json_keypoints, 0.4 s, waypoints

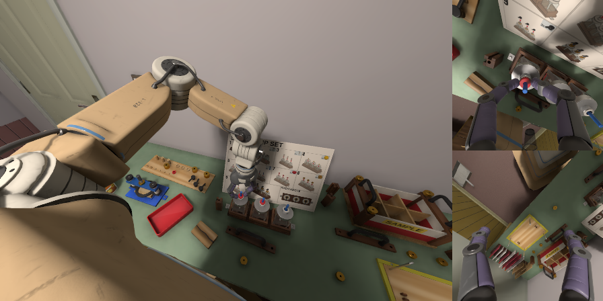R 282 -316 356, 0 0 -100, 50 87 0, 126, tips 0 -74 146, 0 74 147. L 370 193 119, 0 0 -100, 78 -63 0, 18, tips 0 13 145, 0 -21 146. Base. Head 38 42. Camera 90 50 623, 59 45 -67, 61 -79 0
{"right": {"points": [282.4, -315.2, 475.5, 245.9, -378.8, 355.7, 318.9, -252.3, 355.4], "thumb": [0.0, -74.4, 146.1], "index": [0.0, 73.7, 146.7]}, "left": {"points": [370.6, 193.0, 239.1, 385.1, 180.8, 119.1, 355.8, 204.4, 119.0], "thumb": [0.0, 13.3, 145.4], "index": [0.0, -21.0, 146.3]}, "base": [0.0, 0.0, 0.000], "head": [0.656, 0.734]}

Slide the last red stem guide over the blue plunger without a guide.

{"right": {"points": [282.4, -315.2, 475.5, 245.9, -378.9, 355.8, 318.9, -252.4, 355.3], "index": [0.0, 73.6, 146.8]}, "left": {"points": [371.1, 193.3, 242.3, 389.3, 178.1, 122.4, 352.6, 207.7, 122.3], "thumb": [0.0, 21.3, 145.4], "index": [0.0, -23.2, 146.2]}}
